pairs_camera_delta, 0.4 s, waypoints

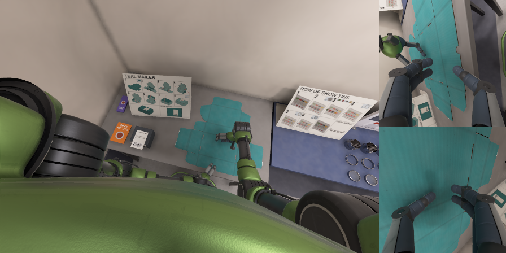R 202 87 1017, -56 23 79, -81 -34 -48, 30, tips 0 -22 145, 12 24 147, -12 24 147. L 119 250 901, 48 -30 82, -40 76 51, 39, tips 0 29 146, 12 -27 147, -12 -27 147. Base. Camera 1002, 0 -38 -92

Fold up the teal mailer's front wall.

R: position x=-1 y=+6 z=+10 rotation rx=-0.1 ry=+0.0 rz=+0.0 grip=+9 thumb thumb_x=+0 thumb_y=-10 thumb_z=+3 index index_x=+0 index_y=+0 index_z=+0 middle middle_x=+0 middle_y=+0 middle_z=+0 | L: position x=+0 y=+0 z=+0 grip=+1 thumb thumb_x=+0 thumb_y=+0 thumb_z=+0 index index_x=+0 index_y=+0 index_z=+0 middle middle_x=+0 middle_y=+0 middle_z=+0 | base forward=+0 left=+0 turn_left=+0.0
